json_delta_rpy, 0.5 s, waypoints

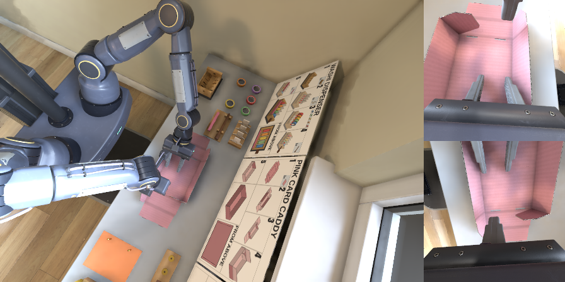R 434 -84 837, 1 0 -100, 100 2 1, 0. L 444 21 777, 1 -61 -79, -100 -1 0, 40. Base. Camera 604 -171 1684, -7 37 -93, 91 41 9

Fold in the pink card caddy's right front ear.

{"right": {"position": {"x": -45.8, "y": -44.1, "z": -36.2}, "rotation": {"roll": 0.0, "pitch": 0.4, "yaw": 0.0}}, "left": {"position": {"x": -0.9, "y": -0.5, "z": -9.4}, "rotation": {"roll": 0.6, "pitch": 0.2, "yaw": 0.2}}, "base": {"forward": 0.1, "left": 0.0, "turn_left": 0.0}}
